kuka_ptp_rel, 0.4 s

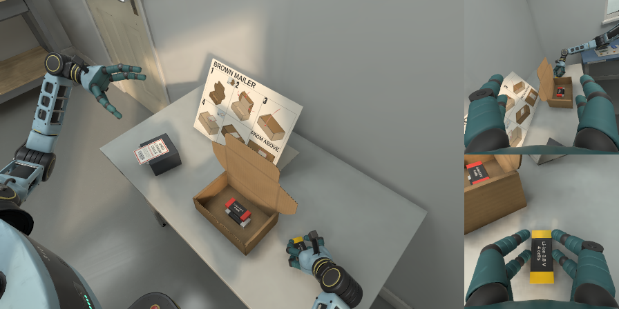R joints 37 44 -35 74 90 -62 32, 595 -241 31, 35 62 -70, 87 -50 0, 31, tips 19 -25 130, 19 22 130, -19 24 130, -19 -24 130. L joints 27 50 19 95 121 -90 26, 473 315 382, 35 -92 -16, -90 -29 -33, 112, tips 19 66 131, 19 -66 131, -19 -66 131, -19 66 131. Torso joints 647. Base. Camera 259 -343 852, 42 47 -77, 71 -71 -5

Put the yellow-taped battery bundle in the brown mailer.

R: PTP_REL {A1 0.06, A2 -0.17, A3 -0.05, A4 -0.29, A5 -0.03, A6 0.02, A7 -0.16}
R: GRIP(0.0)
R: SET_thumb({thumb_x 0.0, thumb_y 19.1, thumb_z -8.2})
R: SET_index({index_x 0.0, index_y -27.6, index_z -13.9})
R: SET_middle({middle_x 0.0, middle_y -28.4, middle_z -14.4})
R: SET_ring({ring_x 0.0, ring_y 27.5, ring_z -13.4})
L: PTP_REL {A1 0.08, A2 0.00, A3 -0.09, A4 -0.08, A5 -0.02, A6 0.00, A7 -0.03}
